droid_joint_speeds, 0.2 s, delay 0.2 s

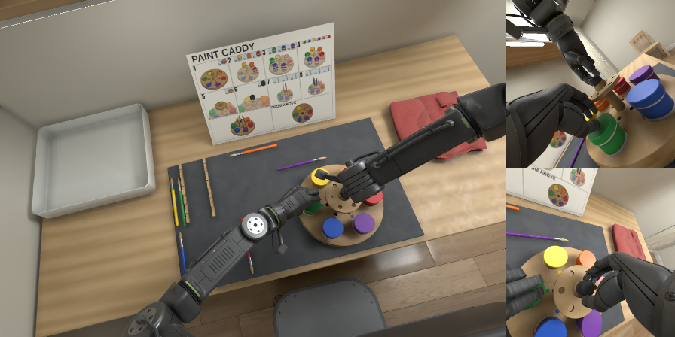R joints 95 19 -126 114 65 -75 147, 409 -70 134, -19 17 -97, 70 -67 -26, 21, tips 6 21 104, 21 54 105, 6 56 105, -8 35 48, -18 35 43. L joints 25 43 -67 100 121 -13 -83, 417 16 85, 22 -53 -82, -31 76 -58, 9, tips 12 -31 103, 20 -53 105, 5 -53 105, -8 -34 55, -18 -33 50. Torso joints 789. Base. Camera 195 154 894, 40 0 -91, -22 -97 -9

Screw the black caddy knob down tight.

[0.01, 0.01, 0.01, 0.01, 0.01, -0.01, -0.01, 0.64, 0.003, -0.021, 0.000, 0.000, 0.016, 0.001, 0.003, 0.021, 0.000, 0.000, 0.000, 0.000, 0.000, 0.000, 0.000, 0.01, 0.03, -0.01, 0.03, 0.00, 0.01, 0.02, 0.40, 0.001, 0.005, 0.000, 0.000, 0.000, 0.000, 0.000, 0.000, 0.000, 0.000, 0.000, 0.000, 0.000, 0.000, 0.000, 0.000, 0.000, 0.000, 0.00]
